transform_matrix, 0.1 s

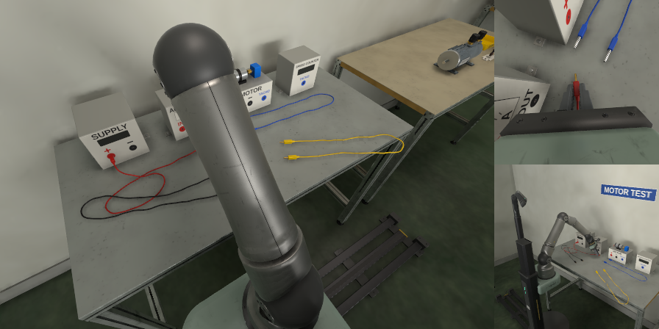R 598 -127 886, 21 -42 -88, -90 -43 0, 11. Base. Camera -2 110 1473, 54 -33 -78, -52 -85 0
matrix: 0.378 -0.902 0.206 0.598 -0.797 -0.431 -0.423 -0.127 0.470 -0.004 -0.883 0.886; gripper: 0.011
base: 0.000 0.000 0.000

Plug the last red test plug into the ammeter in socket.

matrix: 0.542 -0.788 0.292 0.582 -0.697 -0.616 -0.368 -0.111 0.470 -0.004 -0.883 0.913; gripper: 0.000
